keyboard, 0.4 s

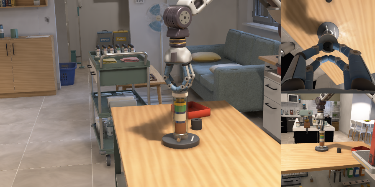R 123 357 1587, 0 100 0, 92 0 -39, 20, tips 18 -18 146, 18 18 146, -18 6 142, -18 -6 142. Camera 572, -1 23 97, 100 3 0

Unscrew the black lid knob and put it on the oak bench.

> d10 q38 x15
